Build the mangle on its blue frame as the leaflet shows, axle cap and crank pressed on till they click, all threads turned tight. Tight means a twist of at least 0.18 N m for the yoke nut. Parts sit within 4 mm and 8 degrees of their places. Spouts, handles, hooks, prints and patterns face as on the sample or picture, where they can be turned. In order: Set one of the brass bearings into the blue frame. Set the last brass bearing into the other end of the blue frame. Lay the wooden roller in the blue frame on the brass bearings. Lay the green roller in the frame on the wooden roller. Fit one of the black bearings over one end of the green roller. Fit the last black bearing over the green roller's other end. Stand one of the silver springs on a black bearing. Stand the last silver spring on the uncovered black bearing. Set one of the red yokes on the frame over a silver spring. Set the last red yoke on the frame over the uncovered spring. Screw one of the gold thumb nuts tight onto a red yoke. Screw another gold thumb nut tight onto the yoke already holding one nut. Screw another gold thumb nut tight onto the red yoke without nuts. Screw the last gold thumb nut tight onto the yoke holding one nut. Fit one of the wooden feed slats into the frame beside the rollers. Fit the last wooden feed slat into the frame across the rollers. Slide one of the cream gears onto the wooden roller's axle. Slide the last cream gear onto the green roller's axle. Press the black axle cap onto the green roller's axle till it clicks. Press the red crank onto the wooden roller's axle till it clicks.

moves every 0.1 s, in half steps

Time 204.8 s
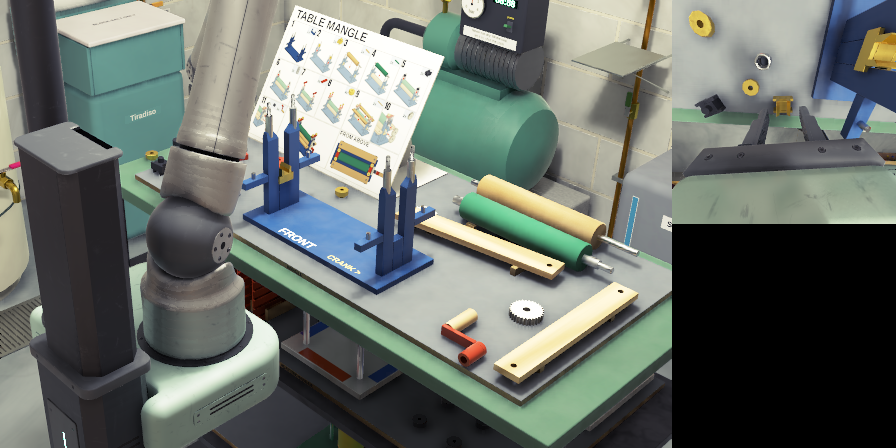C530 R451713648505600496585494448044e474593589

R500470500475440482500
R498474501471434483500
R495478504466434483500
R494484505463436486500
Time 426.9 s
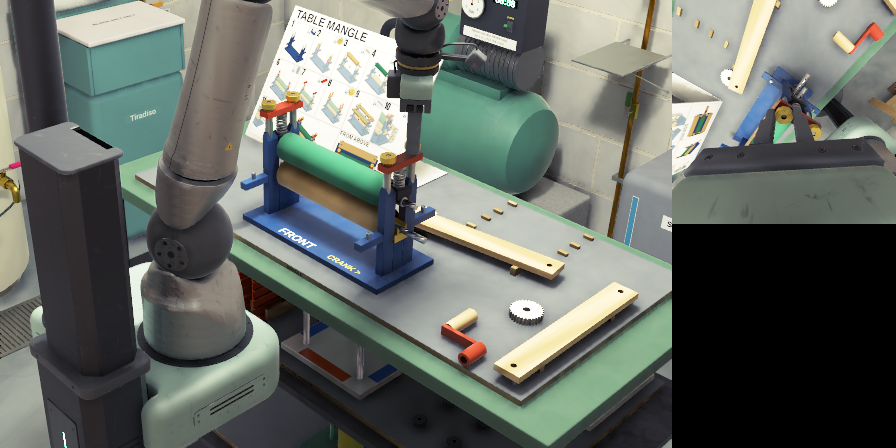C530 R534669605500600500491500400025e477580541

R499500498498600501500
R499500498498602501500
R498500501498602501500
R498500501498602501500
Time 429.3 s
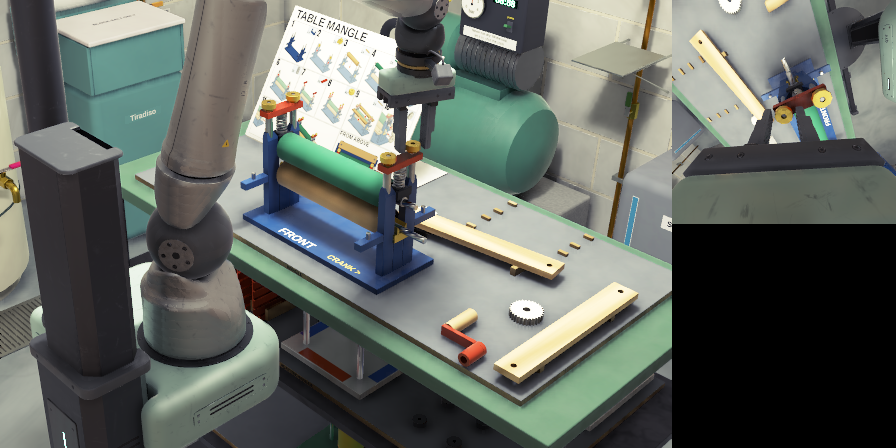C530 R534669605500600500414500449034e475580544

R499502498501392502500
R500502500501392502500e513502487
R500500500500390500500
R500498500500390500500e513502484
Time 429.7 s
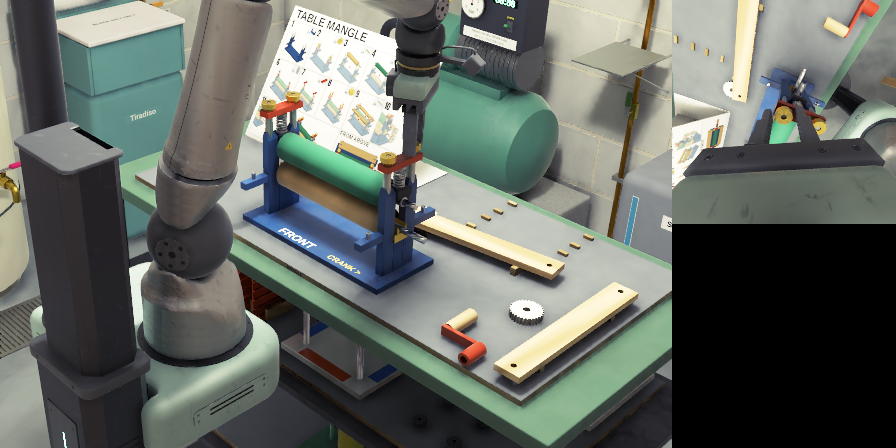C530 R534670605500600500481500402034e477580542

R500500500500390500500
R502502499500392500500e521506478
R500500500500392500500
R500500500501392502500e533510468
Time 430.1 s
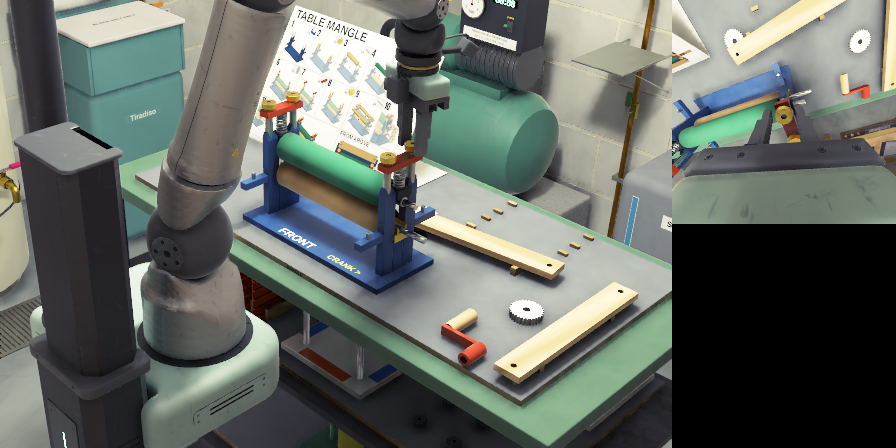C530 R534670605500600500560500420034e482581538

R500500500501390502500
R500500500500390500500e549520458
R498500501500392500500
R500500500500392500500
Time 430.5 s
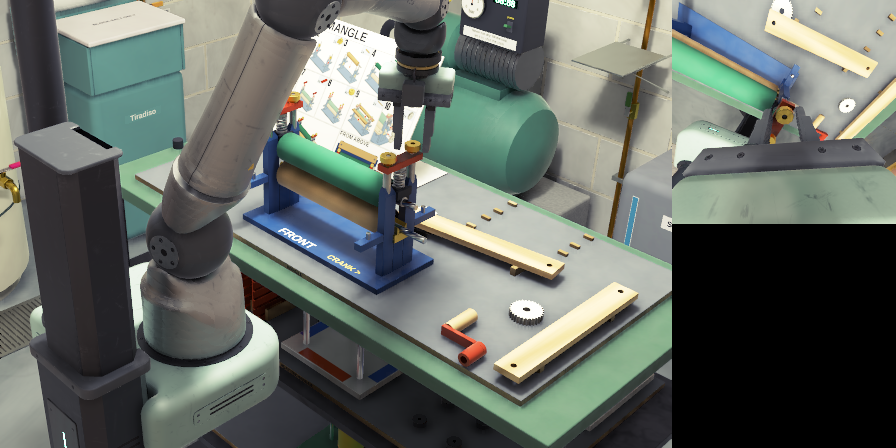C530 R534670605499600500600501491034e492586529

R500500500500392500500e565538456
R500500500501392502500
R502502499501392502500
R500502500500392500500
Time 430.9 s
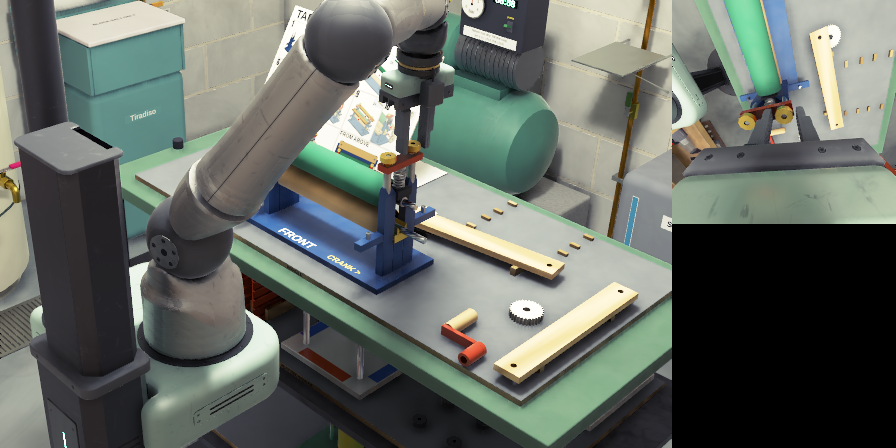C530 R534670605499600500580501560034e507595520

R498500501500392500500
R500500500502390499500
R500500500502390499500e560560482
R500500500500392500500
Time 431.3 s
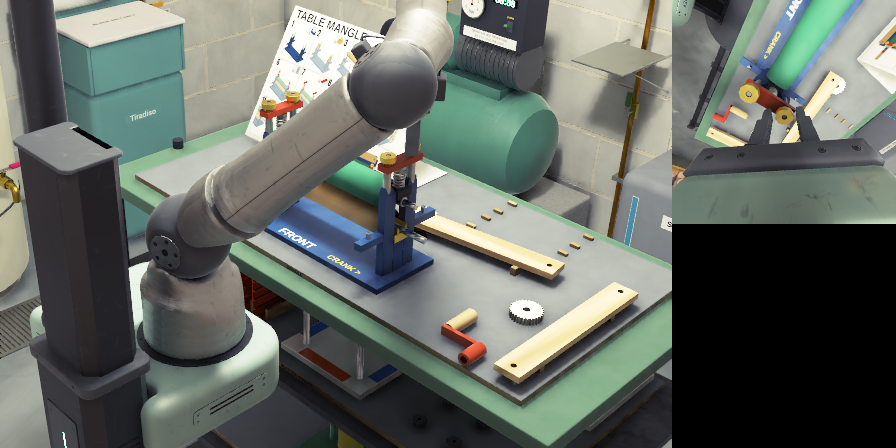C530 R534669605500600500498500600034e520607516

R500502500500392500500
R499500498500392500500
R500500500500392500500
R501502502500400500500e543560506
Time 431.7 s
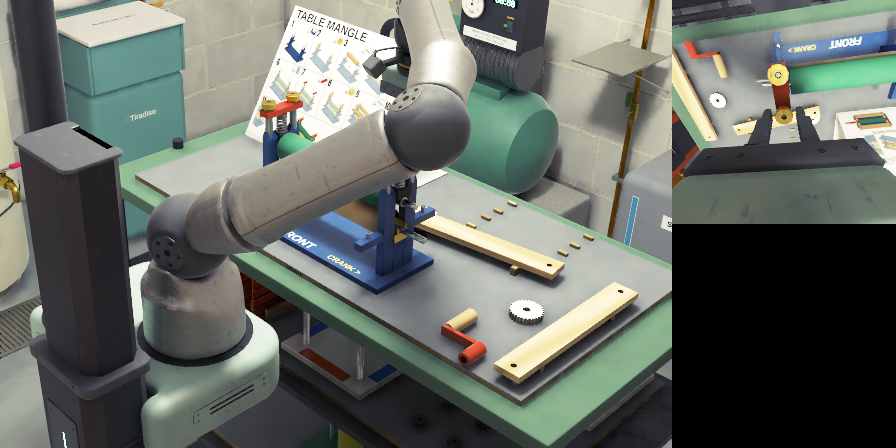C530 R534670605500600500432500573034e531620515

R500500500500438500500
R500500500500480500500
hold
hold
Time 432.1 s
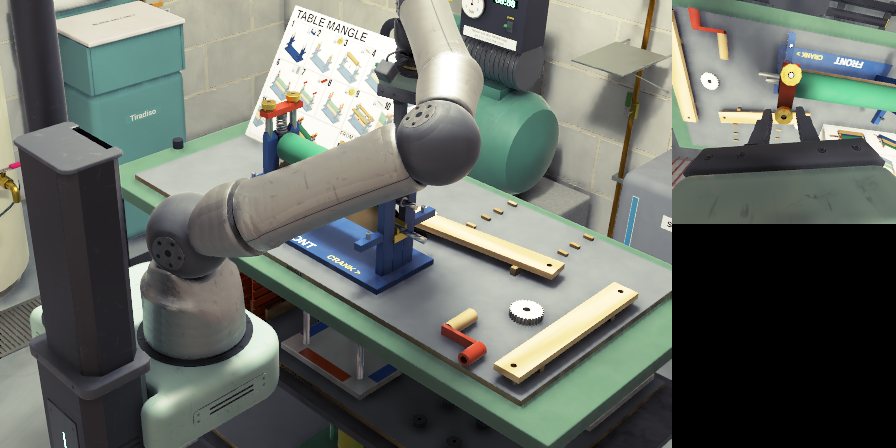C530 R534670605500600500414500552034e534625516

R500500500500500500466
hold
hold
hold
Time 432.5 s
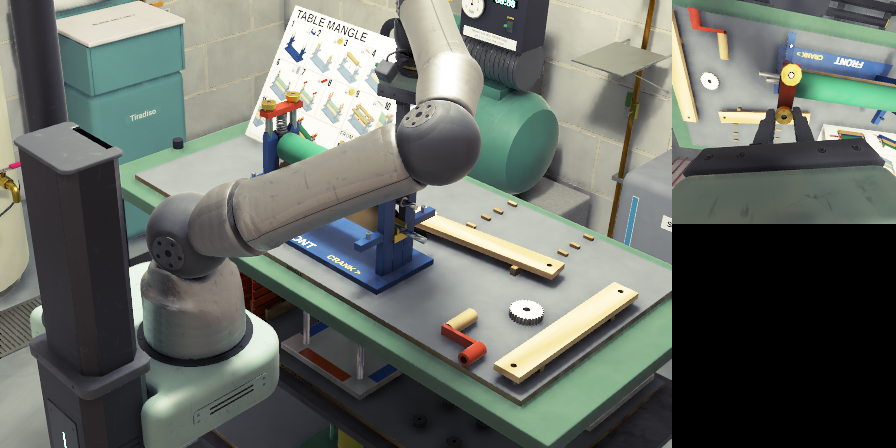C530 R534670605500600500414500552025e534625516

R500500500498508501500
R498500501498546501500
R498500501500588500500
R500500500500606500500
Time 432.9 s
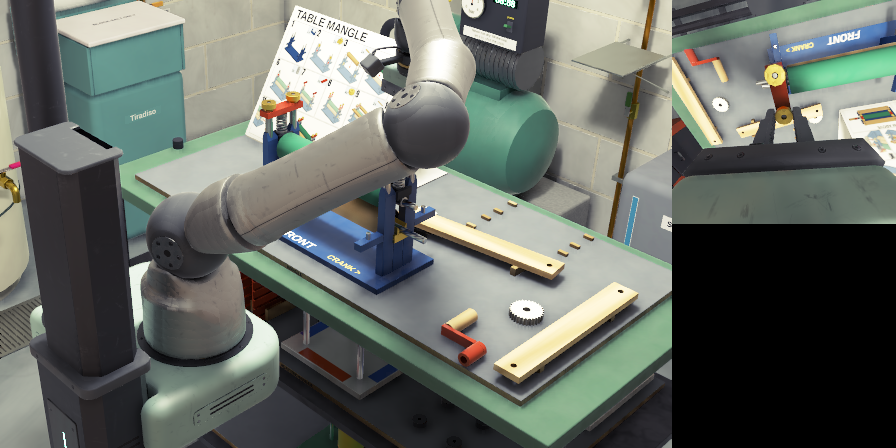C530 R534670605500600500446500584025e530619515

R500500500500608500500
R500500500500608500500e453446505
R500500500498610501500
R500500500498610501500
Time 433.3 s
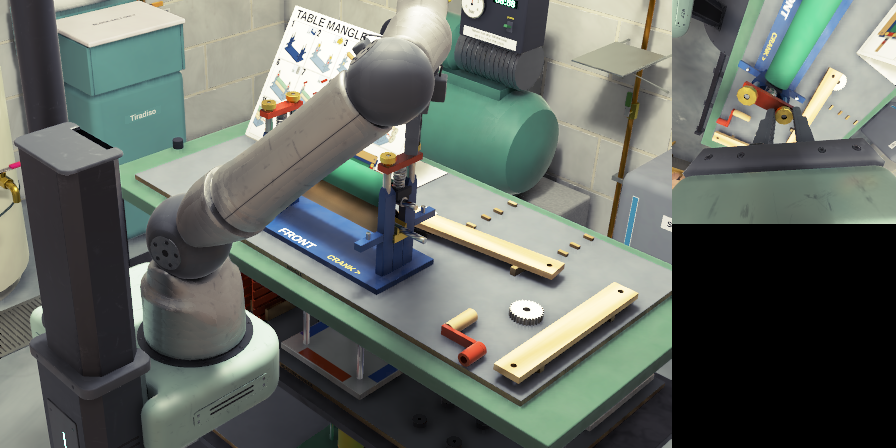C530 R534670605499600500526500597025e519606516

R500500500498608501500
R500502500498608501500
R500502500498608501500e443452528
R499502498498610501500
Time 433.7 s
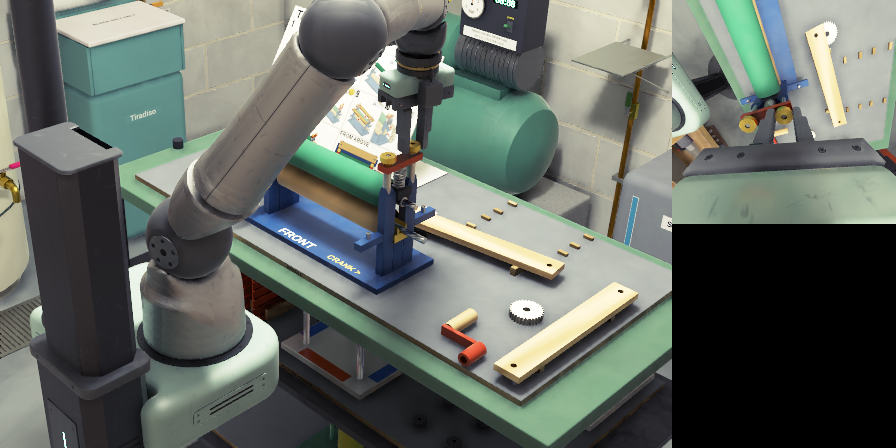C530 R534670605500600501584500555025e505594521

R499502498498610501500
R499502498498608501500
R499502498498608501500e444468542
R499502498498608501500
